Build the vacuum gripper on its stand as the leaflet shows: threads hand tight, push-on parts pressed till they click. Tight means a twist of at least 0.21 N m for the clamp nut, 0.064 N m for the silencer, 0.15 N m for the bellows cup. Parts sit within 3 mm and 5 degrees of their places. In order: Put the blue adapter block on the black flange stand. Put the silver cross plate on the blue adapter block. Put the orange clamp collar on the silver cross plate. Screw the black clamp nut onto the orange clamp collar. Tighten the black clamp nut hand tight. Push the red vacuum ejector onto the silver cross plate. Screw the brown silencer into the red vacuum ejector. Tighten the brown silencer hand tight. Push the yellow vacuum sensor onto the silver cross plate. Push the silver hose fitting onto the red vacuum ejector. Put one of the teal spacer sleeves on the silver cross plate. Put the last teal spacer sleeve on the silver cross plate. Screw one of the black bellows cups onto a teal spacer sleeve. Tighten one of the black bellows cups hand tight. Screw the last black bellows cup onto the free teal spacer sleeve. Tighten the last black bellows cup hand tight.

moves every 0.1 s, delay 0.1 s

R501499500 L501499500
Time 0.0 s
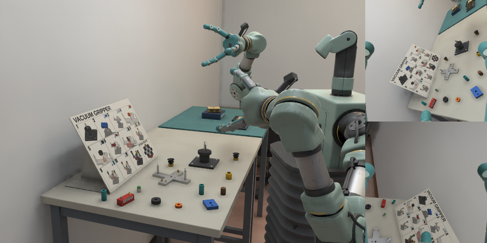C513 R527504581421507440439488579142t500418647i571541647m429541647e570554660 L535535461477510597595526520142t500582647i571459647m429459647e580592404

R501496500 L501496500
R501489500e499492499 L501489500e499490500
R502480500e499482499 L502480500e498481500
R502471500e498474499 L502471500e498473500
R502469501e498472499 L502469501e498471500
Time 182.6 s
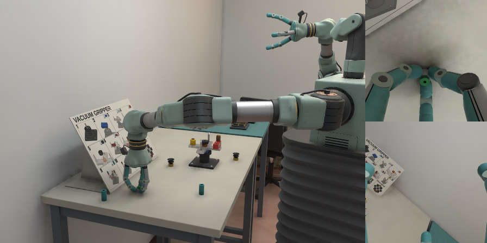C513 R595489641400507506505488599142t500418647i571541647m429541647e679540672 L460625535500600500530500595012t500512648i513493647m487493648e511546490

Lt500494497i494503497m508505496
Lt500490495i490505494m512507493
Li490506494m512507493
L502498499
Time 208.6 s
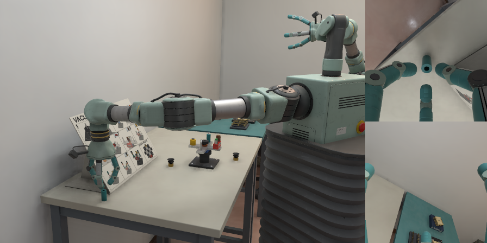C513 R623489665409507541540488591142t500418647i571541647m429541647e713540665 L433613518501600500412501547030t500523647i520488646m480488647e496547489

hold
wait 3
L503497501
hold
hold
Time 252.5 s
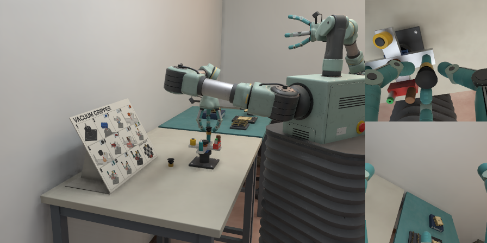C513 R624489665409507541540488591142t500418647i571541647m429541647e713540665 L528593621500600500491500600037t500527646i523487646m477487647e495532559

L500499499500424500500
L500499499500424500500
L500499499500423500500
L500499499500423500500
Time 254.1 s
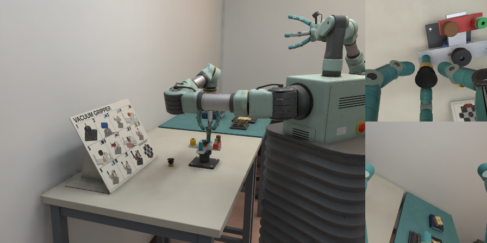C513 R624489665409507541540488591142t500418647i571541647m429541647e713540665 L528593621500600500501500400037t500527646i523487646m477487647e495551562

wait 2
L500499499t500497500i497502500m504502500
Lt500496500i496502500
Li496502500m504502500
Lt500496500i496502500m504502500
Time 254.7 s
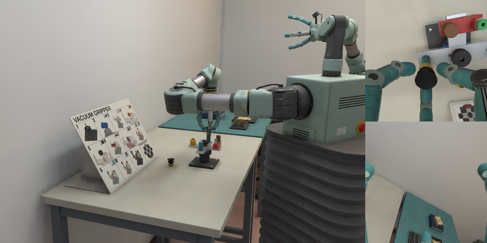C513 R624489665409507541540488591142t500418647i571541647m429541647e713540665 L529593621500600500501500400032t500524646i521488646m480488647e495551562

Lt500496500i496502500m504503500
Lt500496501i496503500m501500500
Lt500499499i497502498m504502498
Lt500494497i491505495m511506495
Lt500492495i488507493m513508493
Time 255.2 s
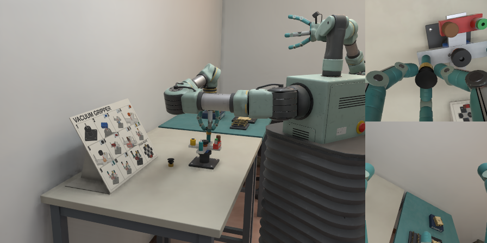C513 R624489665409507541540488591142t500418647i571541647m429541647e713540665 L529592621500600500501500400026t500521647i518490647m482489647e495551562

Li489506495m512507494
Lt500492497
hold
L500499498500504500500
L500500498500523500500
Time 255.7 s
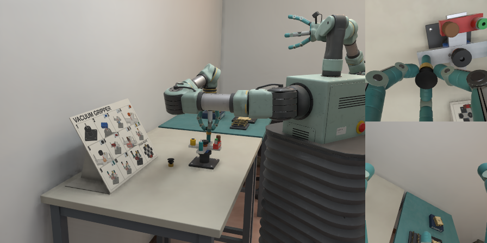C513 R624489665409507541540488591142t500418647i571541647m429541647e713540665 L528593621500600500500500400024t500520646i517490646m483490646e495551562

L500500498500545500500
L500500499500562500500
L500500499500570500500i489507495m512507494
L500500499500572500500t500491496i488508494m514508493
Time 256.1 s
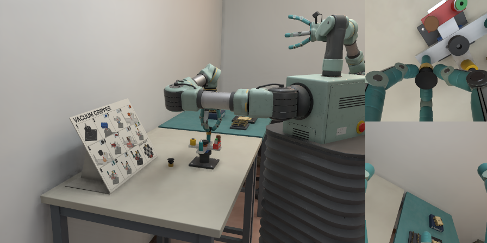C513 R624489665409507541540488591142t500418647i571541647m429541647e713540665 L529593621500600500454500411024t500520646i517490646m483490646e494548561

L500500498500573500500t500489495i486509492m516508492
L500499498500573500500
L500499499500573500500i486509492m516509491
L500499499500573499500
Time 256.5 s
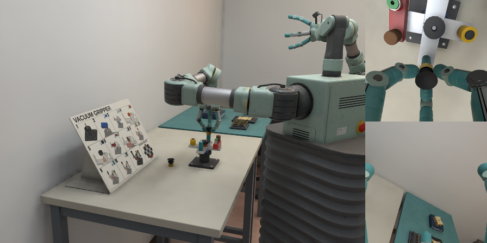C513 R624489665409507541540488591142t500418647i571541647m429541647e713540665 L529593621500600500404500474023t500520646i516490646m483490646e494542561

L500499499500573499500
L500499499500573499500
L500499499500573500500
L500499499501573500500
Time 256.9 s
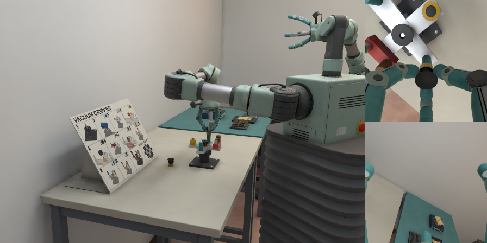C513 R624489665409507541540488591142t500418647i571541647m429541647e713540665 L529593621500600499415501553023t500520646i516490646m483491646e494537560

L500499499501573500500
L500499499500573500500
L500499499500573500500
L500499499500573500500
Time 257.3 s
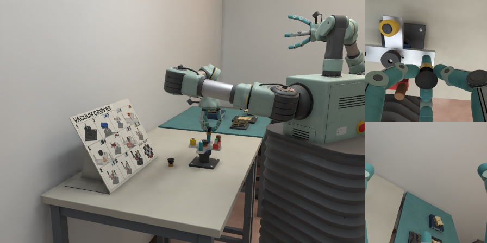C513 R624489665409507541540488591142t500418647i571541647m429541647e713540665 L529593621500600500482500598023t500520646i517490646m483491646e495533559

L500499499500573499500
L500499499500573499500
L500499499500573500500
L500500499500573500500
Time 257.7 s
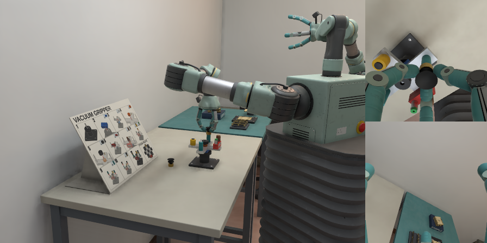C513 R624489665409507541540488591142t500418647i571541647m429541647e713540665 L528593621500600500560500580023t500520646i516490646m483491646e495529559

L501499499500573500500
L501499499500573500500
L501499499500573500500
L500500499500573499500
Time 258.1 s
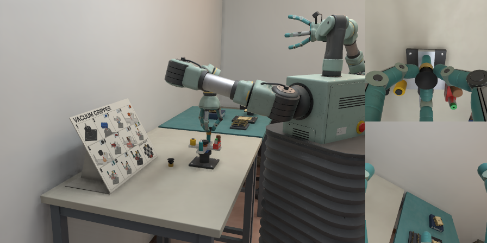C513 R624489665409507541540488591142t500418647i571541647m429541647e713540665 L528593621500600500600500510023t500520646i516490646m483491646e496526559

L500499499500573499500t500489495i487510493m516508492
L500499499500573500500
L500500498500573500500
L501500498500573500500
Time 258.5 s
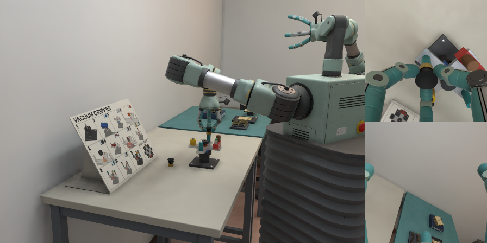C513 R624489665409507541540488591142t500418647i571541647m429541647e713540665 L528593621500600500575500433023t500520646i517490646m483490646e497523559

L500500498500569500500
L500499499500550500500
L500499499500528500500
hold
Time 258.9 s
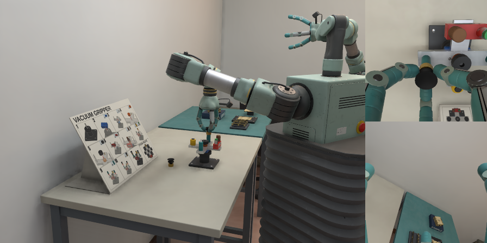C513 R624489665409507541540488591142t500418647i571541647m429541647e713540665 L529593621500600500511500401023t500520646i517490646m483490646e498520559

Lt500491496i488508494m513507494
Lt500493497i491507495m511506495
hold
Lt500496499i495504498m506503498
Lt500499500i499500500m501500500
Lt500501500i501499500m499499500
L500500498t500502500i502499500m498499500
Lt500504500i503498500m497498500
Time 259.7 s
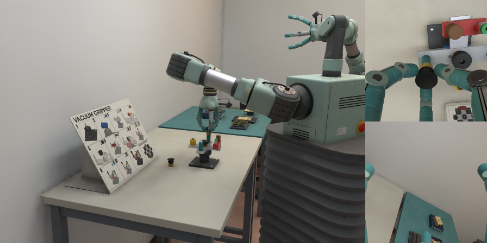C513 R624489665409507541540488591142t500418647i571541647m429541647e713540665 L529593621500600500509500400027t500522646i518489646m482489647e498520559

hold
Lt500501500i502499500m497498500
Lt500501500i502499500
L500498499500487500500i502499500
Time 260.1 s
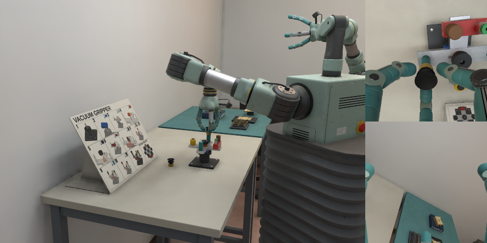C513 R624489665409507541540488591142t500418647i571541647m429541647e713540665 L528593621500600500509500400033t500525646i521488646m479488647e498520559

L500498499500464500500t500501500
L500498499500443500500t500501500m499500500
L500498499500431500500
L500498498500427500500
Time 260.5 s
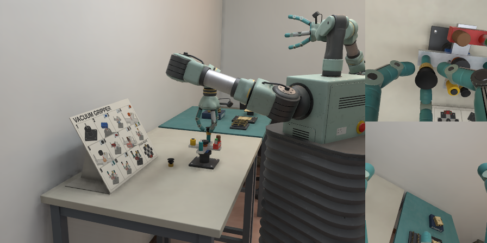C513 R624489665409507541540488591142t500418647i571541647m429541647e713540665 L528593621500600500538500408036t500526646i522487646m478487647e497521559

L500498499500425500500
L500499498500424500500
L501499499500424500500
L501499498500425501500
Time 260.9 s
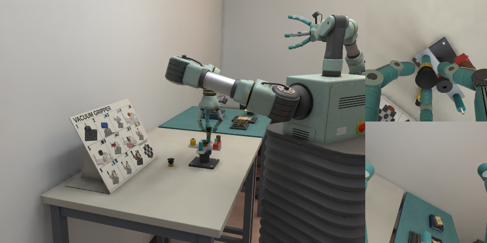C513 R624489665409507541540488591142t500418647i571541647m429541647e713540665 L528593621500600500594500467037t500526646i523487646m477487647e497524559

L501498499500425501500
L500499498500425501500
L500499499501425500500
L500499499501425500500
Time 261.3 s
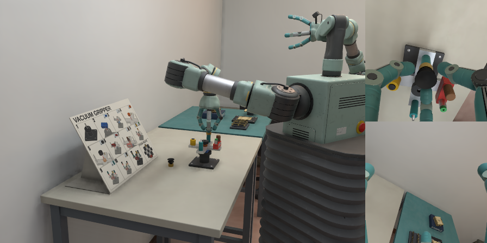C513 R624489665409507541540488591142t500418647i571541647m429541647e713540665 L529593621500600499587500549037t500526646i523487646m477487647e496527559

L500499499500425500500
L500499499500425500500
L500499498500424500500
L500499499500437500500
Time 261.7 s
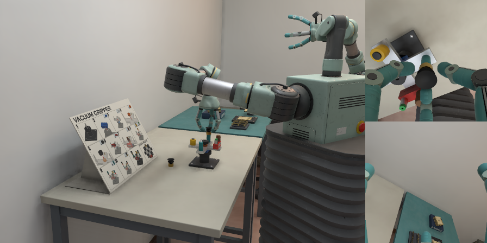C513 R624489665409507541540488591142t500418647i571541647m429541647e713540665 L529593621500600500520500598037t500526646i523487646m477487647e495531559

L500499498500460500500
L500499499
hold
hold
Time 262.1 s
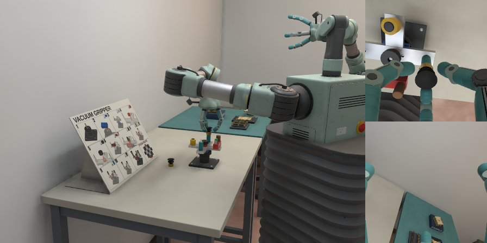C513 R624489665409507541540488591142t500418647i571541647m429541647e713540665 L528593621500600500465500594037t500526646i523487646m477487647e495534559

hold
Lt500497500i497502500m504502500
Lt500496500i496502500m505502500
Lt500496500i496502500m505502500
Lt500496500i496502500m505503500
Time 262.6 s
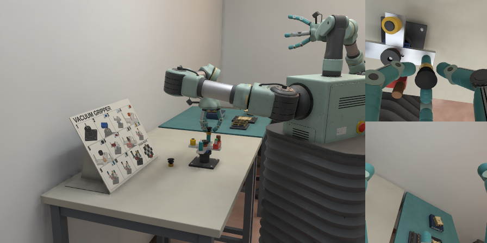C513 R624489665409507541540488591142t500418647i571541647m429541647e713540665 L528593621500600500465500594030t500523646i520488646m480489647e495534559

Lt500496500i496503500m505503500
Lt500496500i498501500m500501499
Lt500496498i494504497m507505496
Lt500491495i487508493m514508492
Lt500490495i486508492m515509492
L500499499i487507493m514508493
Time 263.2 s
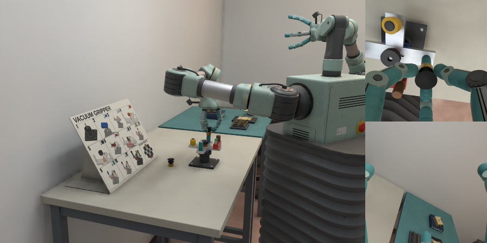C513 R624489665409507541540488591142t500418647i571541647m429541647e713540665 L528593621500600500465500594024t500520646i517490646m483490646e495534559

L500499499500503500500t500491496
L500500499500521500500i488507494
L500499499500542500500
L500499499500558500500
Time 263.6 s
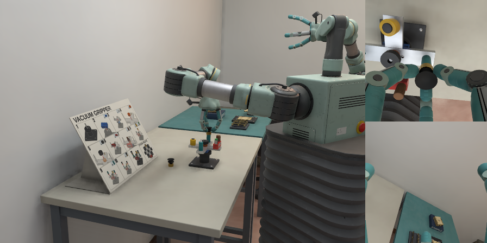C513 R624489665409507541540488591142t500418647i571541647m429541647e713540665 L528593621500600500483500599024t500520646i517490646m483490646e495533559

L500499499500565500500
L500499499500567500500t500490496i487508493m515508493
L500500499500568500500t500489495i485509492m517509491
L500499499500568500500t500487494i484510491m519510490
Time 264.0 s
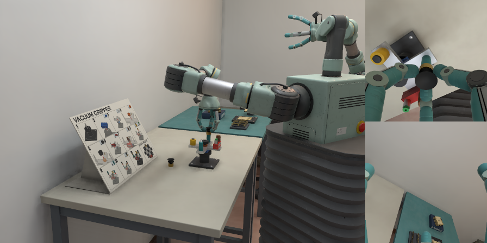C513 R624489665409507541540488591142t500418647i571541647m429541647e713540665 L528593621500600500546500589023t500520646i517490646m483490646e495530559

L500499499500568500500i483511490m520510489
L500499499500568500500
L500499499500568499500t500491496i489508494m514507493
L500499498500568499500
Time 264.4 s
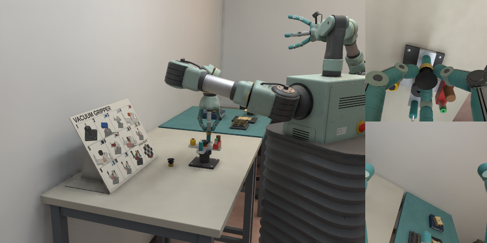C513 R624489665409507541540488591142t500418647i571541647m429541647e713540665 L528593621499600500595501532023t500520646i516490646m483491646e496527560

L500499498500566499500
L500499498501558500500t500490496i488509494m516506493
L500499498501548500500t500488495i487511493m518505492
L500499499500540500500t500487494i487515491m521503491
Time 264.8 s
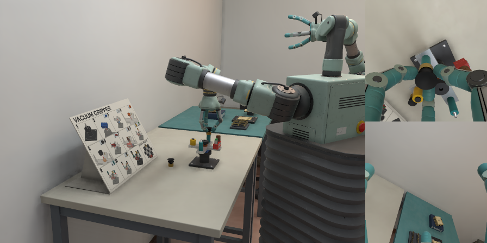C513 R624489665409507541540488591142t500418647i571541647m429541647e713540665 L528593621500600500593500462023t500520646i514487646m481494646e497524559

L500499499500535500500t500486494i487517490m522502490
L501499500500525500500i487519490
Li488520490m522499491
Li489521490m523498491
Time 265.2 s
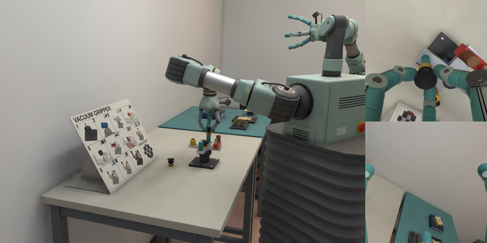C513 R624489665409507541540488591142t500418647i571541647m429541647e713540665 L528593621500600500573500432023t500519646i514485646m482496645e497523559

hold
Li490523490m524496491
hold
Lt500493497i493511496m512500496
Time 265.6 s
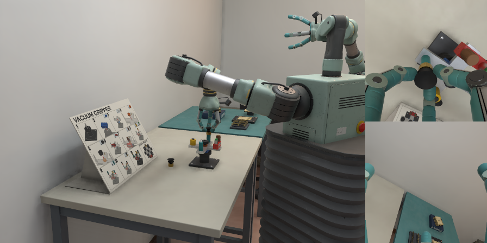C513 R624489665409507541540488591142t500418647i571541647m429541647e713540665 L528593621500600500572500430022t500519646i514486646m482496646e497523559

Lt500499500i500499500m499503500
Lt500501500i501499500m498502500
L501499499t500502500i503499500m497501499
Lt500503499i504499500m498500499
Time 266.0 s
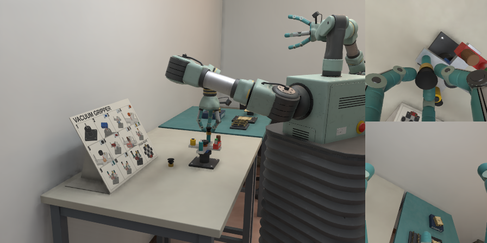C513 R624489665409507541540488591142t500418647i571541647m429541647e713540665 L529593621500600500571500430027t500521646i515484646m480494647e497523559

Lt500503499i504498500m498499499
Lt500502500
Li501499500
L500496498i502501500m498497500
L500490498t500501501i503503501m499495501
